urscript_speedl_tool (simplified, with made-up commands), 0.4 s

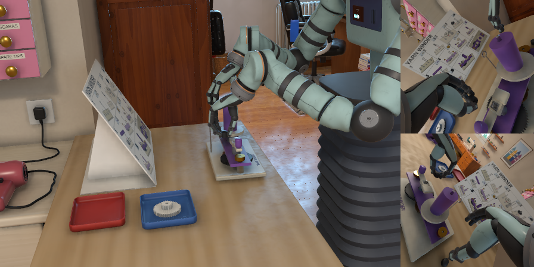R 54 394 1369, -1 100 0, -89 -1 -47, 66, tips 13 0 104, 20 79 105, 5 79 105. L 39 416 1166, 0 100 0, 97 0 -26, 10, tips 13 -28 104, 20 -51 106, 6 -49 105. Base. Camera 529, -2 34 94, 100 6 0

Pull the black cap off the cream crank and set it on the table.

right: speedl(in_tool([0.157, 0.065, -0.091, 0.00, 0.00, -0.09]), a=5)
right: rq_move(44)
right: set_thumb([0.000, 0.000, 0.000])
right: set_index([0.000, 0.000, 0.000])
right: set_middle([0.000, 0.000, 0.000])
left: speedl(in_tool([-0.132, -0.135, 0.088, 0.00, 0.00, 0.00]), a=5)
left: rq_move(255)
left: set_thumb([0.004, -0.015, -0.005])
left: set_index([0.000, 0.008, -0.002])
left: set_middle([-0.002, 0.005, -0.005])
set_base([0.000, 0.000, 0.000])
